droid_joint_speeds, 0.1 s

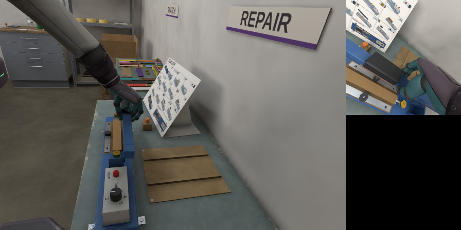R joints 45 60 56 117 63 -38 -90, 521 24 168, -8 1 -100, 100 0 -8, 22, tips 16 27 124, 23 64 125, 7 64 126, -10 43 56, -22 42 51. Torso joints 823. Base. Camera 497 -621 511, 25 86 -45, 97 -24 8

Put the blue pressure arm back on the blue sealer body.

[-0.23, 0.13, 0.09, 0.22, -0.24, -0.37, 0.47, 0.92, 0.000, 0.000, 0.000, 0.000, 0.000, 0.000, 0.000, 0.000, 0.000, 0.000, 0.000, 0.000, 0.000, 0.000, 0.000, -0.011, 0.000, 0.000, 0.00]
